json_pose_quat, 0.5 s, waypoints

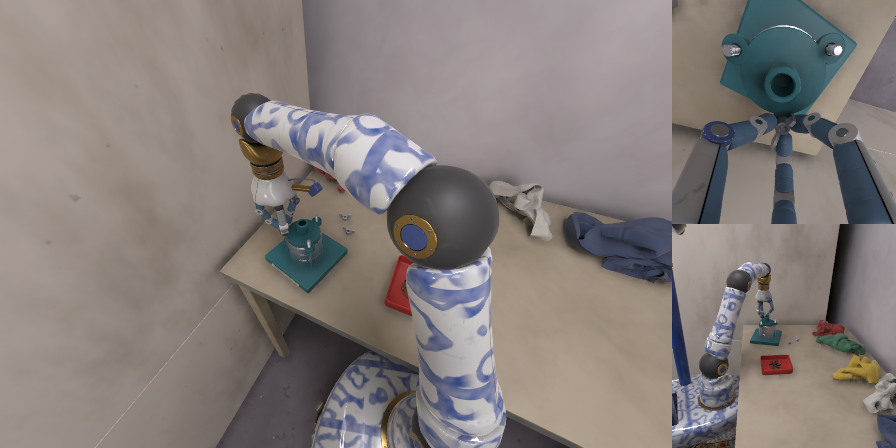R 394 349 127, 1 0 -100, -86 51 -1, 14, tips 0 -17 146, 12 8 146, -11 6 147. Base. Camera 19 163 554, 67 10 -73, 15 -99 0
{"arm": {"position": [0.394, 0.349, 0.127], "rotation": [0.003, -0.495, 0.869, -0.004], "gripper": 0.014, "thumb": [0.000, -0.017, 0.146], "index": [0.012, 0.008, 0.146], "middle": [-0.011, 0.006, 0.147]}, "base": [0.000, 0.000, 0.000]}

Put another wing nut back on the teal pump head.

{"arm": {"position": [0.394, 0.349, 0.136], "rotation": [0.004, -0.494, 0.870, -0.002], "gripper": 0.045, "thumb": [0.000, -0.030, 0.146], "index": [0.027, 0.015, 0.146], "middle": [-0.026, 0.015, 0.146]}}
